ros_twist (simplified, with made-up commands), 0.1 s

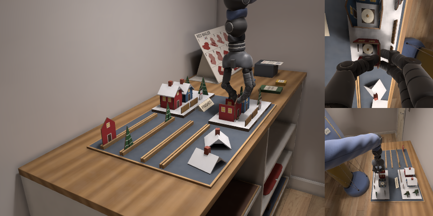R 616 -269 113, -8 0 -100, -100 -5 8, 0, tips 0 -9 176, 15 10 178, -15 10 178. Base. Camera 197 791 513, 55 -75 -37, -81 -58 -4

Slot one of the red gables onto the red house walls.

twist: {linear: {x: -0.004, y: -0.001, z: -0.026}, angular: {x: 0.00, y: 0.00, z: 0.00}}
gripper: {position: 0.000}
thumb: {thumb_x: 0.000, thumb_y: 0.000, thumb_z: 0.000}
index: {index_x: 0.000, index_y: 0.000, index_z: 0.000}
middle: {middle_x: 0.000, middle_y: 0.000, middle_z: 0.000}
cmd_vel: {linear: {x: 0.000, y: 0.000}, angular: {z: 0.00}}
